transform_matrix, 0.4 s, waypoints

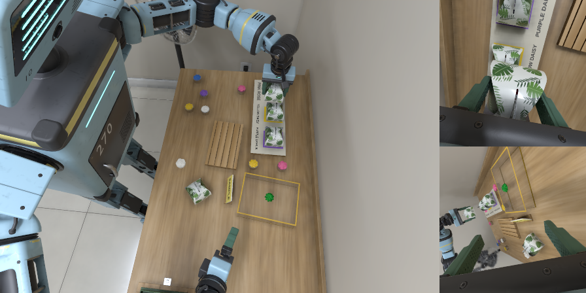R 472 -242 987, 17 80 -57, -11 -56 -82, 100. L 549 354 946, 0 -1 -100, -100 -1 0, 70. Base. Camera 483 -328 1735, -11 46 -88, 98 18 -3
right matrix: 0.978 -0.111 0.174 0.472 -0.206 -0.564 0.800 -0.242 0.009 -0.818 -0.575 0.987; gripper: 0.100
left matrix: 0.013 -1.000 -0.003 0.549 -1.000 -0.013 -0.007 0.354 0.007 0.003 -1.000 0.946; gripper: 0.070
base: 0.000 0.000 0.000

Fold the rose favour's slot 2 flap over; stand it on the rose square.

left matrix: 0.072 -0.997 0.001 0.556 -0.997 -0.072 -0.011 0.437 0.011 -0.001 -1.000 0.914; gripper: 0.067
